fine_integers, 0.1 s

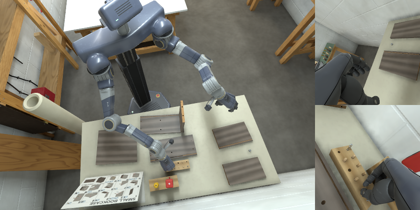R 678 -169 837, 1 0 -100, 100 5 1, 0, tips 15 37 125, 16 56 126, 6 44 68, -9 41 61, -21 40 55. L 614 268 1118, -9 16 -98, -87 -49 0, 62, tips 15 -8 124, 21 -85 126, 4 -85 125, -12 -86 121, -27 -88 109. Base. Camera 745 -202 2031, -37 16 -91, 55 83 -8
67833,-16885,83737,21598,22749,145,0,1491,3727,12451,1604,5570,12570,648,4404,6833,-946,4111,6071,-2110,4044,5484,61411,26766,111783,-26227,15395,2395,6222,1496,-801,12416,2111,-8506,12566,378,-8540,12502,-1232,-8623,12120,-2734,-8790,10942,0,0,0

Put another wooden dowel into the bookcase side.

67849,-16945,84948,21605,22752,134,0,1621,4274,12269,1730,5086,12394,644,4397,6861,-957,4082,6087,-2102,3992,5507,61420,26762,111778,-26229,15397,2392,6241,1508,-738,12471,2115,-8500,12565,353,-8602,12521,-1236,-8618,12124,-2788,-8757,10874,-1,-5,3
